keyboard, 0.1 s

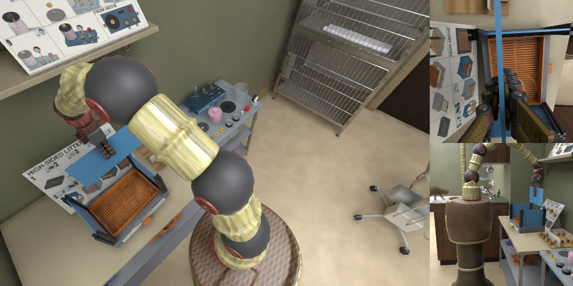R -444 719 448, 0 100 0, 78 0 -63, 4. Base. Camera 1075, 0 82 57, 100 0 0

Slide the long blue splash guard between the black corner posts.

> a19 f2 s11 x4
